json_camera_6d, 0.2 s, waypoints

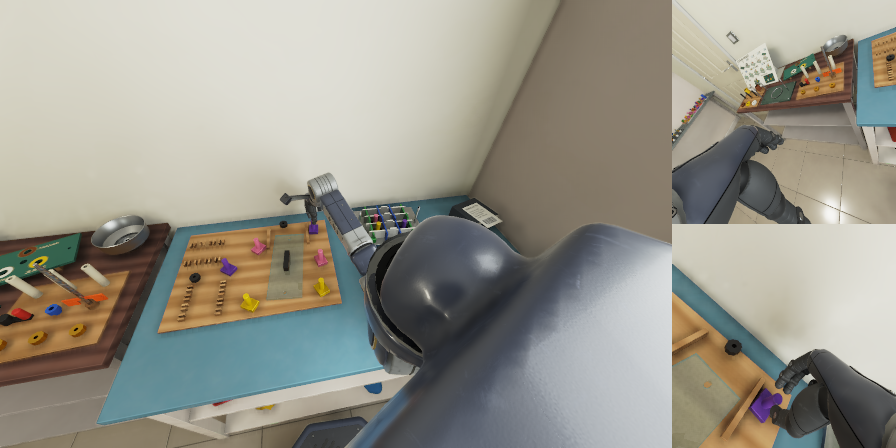R -83 -22 870, 0 72 70, -29 -67 69, 22, tips 15 28 124, 23 65 126, 7 65 125, -10 41 66, -22 39 60. L -497 364 83, 0 72 70, 79 43 -44, 96, tips 15 12 123, 21 -106 124, 4 -106 125, -13 -107 122, -28 -104 102. Base. Head -52 44. Camera 663, 0 -72 -70
{"right": {"position": [-0.083, -0.022, 0.870], "rotation": [-0.958, 0.198, -0.209, -0.288, -0.667, 0.687], "gripper": 0.022, "thumb": [0.015, 0.028, 0.124], "index": [0.023, 0.065, 0.126], "middle": [0.007, 0.065, 0.125], "ring": [-0.010, 0.041, 0.066], "little": [-0.022, 0.039, 0.060]}, "left": {"position": [-0.497, 0.364, 0.083], "rotation": [0.618, -0.547, 0.564, 0.786, 0.429, -0.445], "gripper": 0.096, "thumb": [0.015, 0.012, 0.123], "index": [0.021, -0.106, 0.124], "middle": [0.004, -0.106, 0.125], "ring": [-0.013, -0.107, 0.122], "little": [-0.028, -0.104, 0.102]}, "base": [0.000, 0.000, 0.000], "head": [-0.906, 0.769]}

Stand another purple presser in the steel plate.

{"right": {"position": [-0.084, -0.017, 0.876], "rotation": [-0.957, 0.199, -0.209, -0.289, -0.667, 0.686], "gripper": 0.013, "thumb": [0.015, 0.032, 0.124], "index": [0.023, 0.059, 0.126], "middle": [0.007, 0.060, 0.125], "ring": [-0.010, 0.040, 0.065], "little": [-0.021, 0.039, 0.060]}, "left": {"position": [-0.497, 0.364, 0.083], "rotation": [0.618, -0.547, 0.565, 0.786, 0.430, -0.444], "gripper": 0.096, "thumb": [0.015, 0.012, 0.123], "index": [0.021, -0.106, 0.124], "middle": [0.004, -0.106, 0.125], "ring": [-0.013, -0.107, 0.122], "little": [-0.028, -0.104, 0.102]}, "base": [0.000, 0.000, 0.000], "head": [-0.905, 0.769]}
